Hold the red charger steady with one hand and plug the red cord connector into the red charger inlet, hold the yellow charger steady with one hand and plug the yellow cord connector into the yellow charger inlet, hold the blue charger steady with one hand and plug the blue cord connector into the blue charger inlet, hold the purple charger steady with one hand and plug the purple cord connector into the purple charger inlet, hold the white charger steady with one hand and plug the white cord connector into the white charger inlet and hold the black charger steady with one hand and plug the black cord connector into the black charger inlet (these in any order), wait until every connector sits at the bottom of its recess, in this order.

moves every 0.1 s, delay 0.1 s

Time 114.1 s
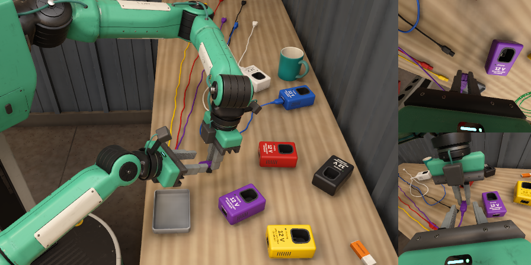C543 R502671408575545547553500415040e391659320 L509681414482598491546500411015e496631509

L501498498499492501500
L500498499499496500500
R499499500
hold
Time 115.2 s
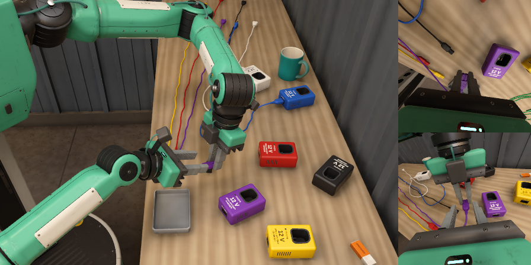C543 R502672408576545547552500415040e391659321 L510681413482598489552500415015e496631509

R507510505501501498500
R506511505
R505509503500501499500
R503506502
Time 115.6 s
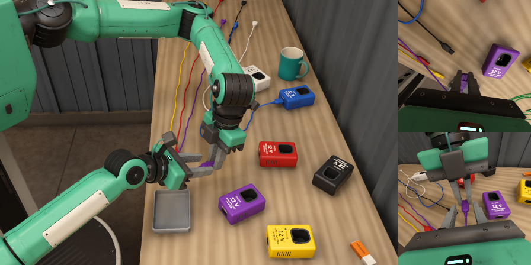C543 R506677410577544546551500414040e392663325 L510681413482598489552500415015e496631509

R501503502
hold
hold
R499499500500500500460
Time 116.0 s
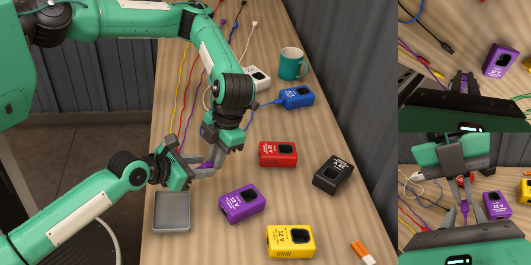C543 R506678411577544546551500414040e392663326 L510681413482598489552500415015e496631509

hold
hold
hold
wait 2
L499499500500500500525
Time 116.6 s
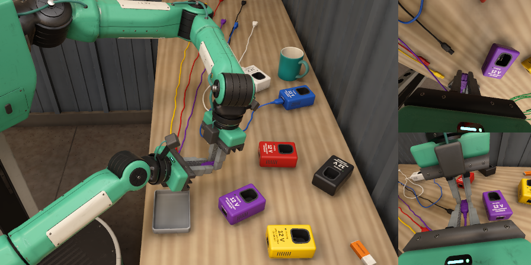C543 R507678411577544546551500414018e392663326 L510681413482598489552500415015e496631509

hold
hold
hold
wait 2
L503496503
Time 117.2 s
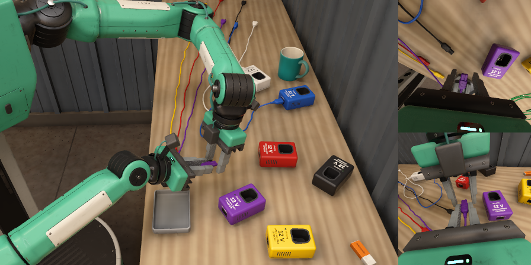C543 R507678411577544546551500414018e392663326 L510681413482598489552500415040e496631509

L509492506501500499540
L515490506502500498540
R497499499 L518491503503500495540
R492499494 L516497494505501491500
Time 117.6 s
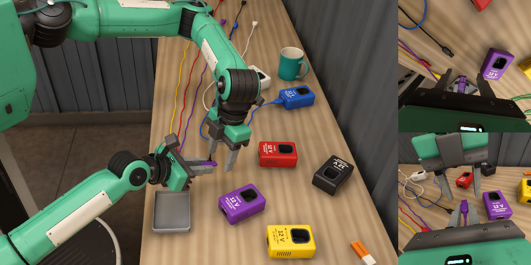C543 R506678411577544546551500414018e392663326 L515678415484598491552501415083e496630508

R484498488e491497484 L513502485507501487500
R475499479500499501500e483496475 L511504480509501485500
R469499474e477497470 L509506478510502484500
R472499477500499501500e479497475 L509506477509502483500
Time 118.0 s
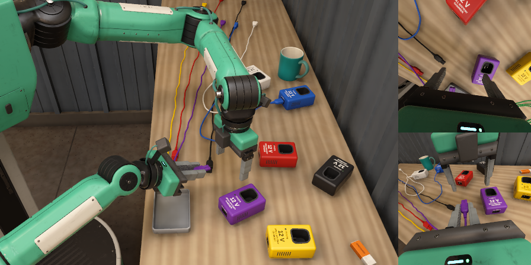C543 R499678404577544546551500414018e384663316 L521679409503600502551500414090e501634496

R480499485499499501500e486497483 L509506478509502483500
R490499494 L509506480509501484500
R497500499 L508505481508501486500
L506503485506501489500
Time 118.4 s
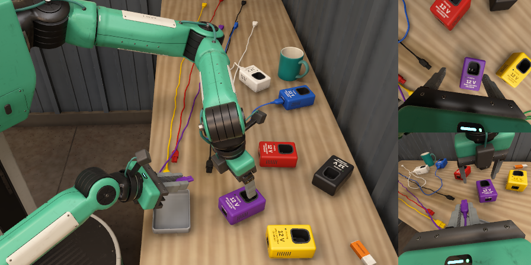C543 R492678398576545546552500415018e380662312 L526683399527595516549501413090e503637481

L503501491503501492500
L501500496
L499499499
hold
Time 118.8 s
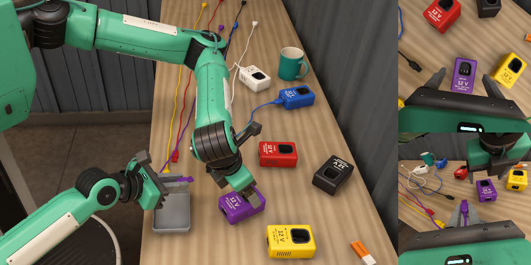C543 R492678398576545546552500415018e380662312 L528684396536591519548500412090e504638478

hold
hold
L500504501
L503511502
L506518504501500500500
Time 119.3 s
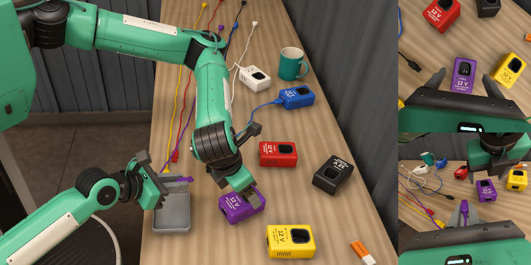C543 R492678398576545546552500415018e380662312 L528685396536591519548500412090e503638478

L508522504
L508523504
L507521505
L505515504
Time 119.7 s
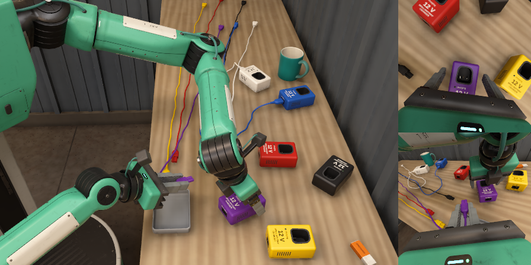C543 R492678398576546546552500415018e380662312 L532695398535591520548501412090e502641479

L503509502
L501504501
hold
hold
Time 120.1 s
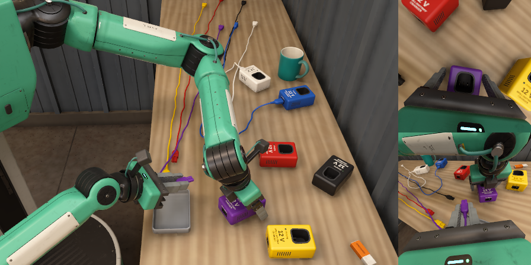C543 R492678398576545546552500415018e380662312 L534699399536591520548501412090e502642480

L498498500500500500460
L498498500500500500460
L499498500500500499460
L499499500500500499490
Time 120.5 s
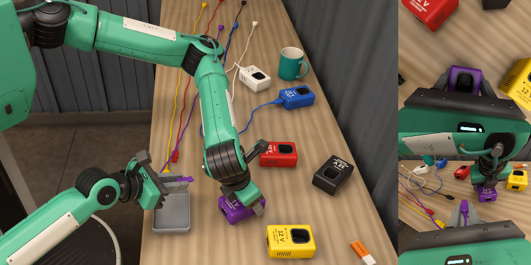C543 R492678398576545546552500415018e380662312 L533699399536591520548501412065e502642480

L499499500500500500490
L499499500500500500490
hold
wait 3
L499494500
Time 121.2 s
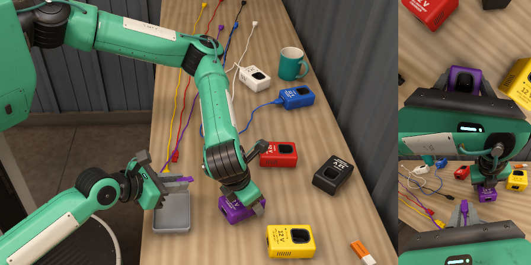C543 R492678398576545546552500415018e380662312 L533699399535591520548501412065e502642480

L499488500
L498479501499500500500e503490501
L495474505499499501500
L490478514498499504500
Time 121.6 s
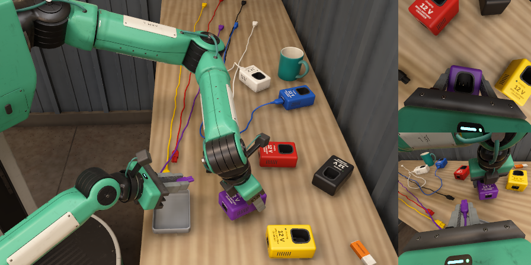C543 R492678398576545546552500415018e380662312 L533692399535592519548500412065e503639481

L485486524496498507500
L480494532495497509500
L476498534495497510500
L474498525496498508500
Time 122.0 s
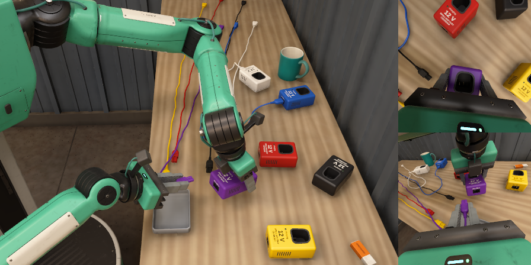C543 R492678398576546546552500415018e380662312 L525689412523596514551500414065e500635497

L476497513497498505500
L482497502
L488497497
L494497497500500501500
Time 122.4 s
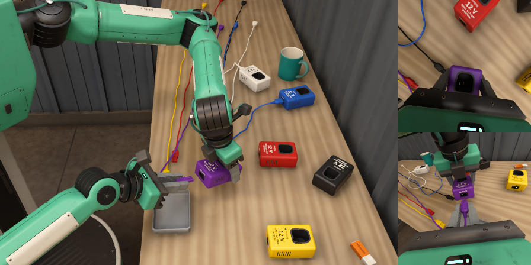C543 R492678398576545546552500415018e380662312 L518688415519597512553500415065e499634501

hold
hold
hold
R502498502501499500500
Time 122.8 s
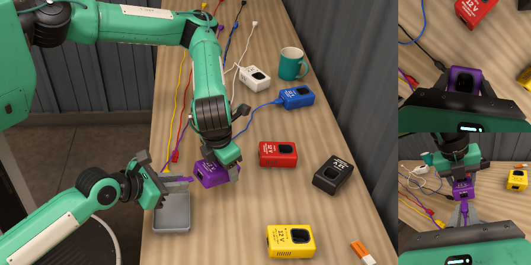C543 R492678398576546546552500415018e380662312 L517688414518598512553501415065e499634501

R506498504
R507499505
R507499505
R505500504
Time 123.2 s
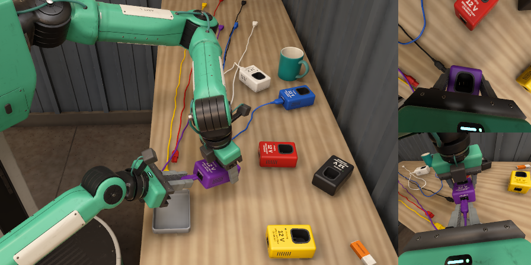C543 R496678400575545548553501415018e383661314 L517688414518598512553501415065e499634500

R503501502
R502503502
R501503502
R501501502
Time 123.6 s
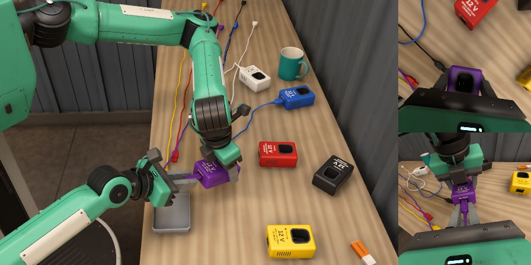C543 R497679401576545548553501415018e384662316 L517688414518598512553501415065e499634500

R502500502
R502499503
R502499503
hold
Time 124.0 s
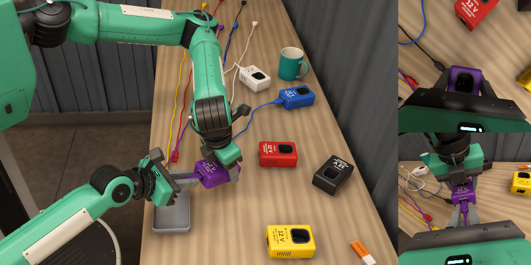C543 R498679402575545547553501415018e385662316 L518688415518598512553501415065e499634501

hold
R500499501
hold
R500499501
R501499502
R502499502
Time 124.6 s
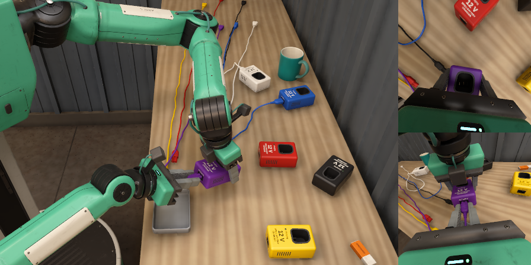C543 R499679402575545547553501415018e385662317 L518688415518598512553501415065e499634501

R505500504
R507501506
R508501507500500499500
R509501507
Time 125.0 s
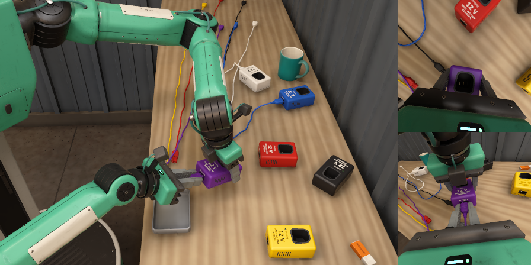C543 R501680403575546547553501415018e387661318 L519688415519597513553501415065e498634501

R509501507
R507500506
hold
R505500505
R503500504
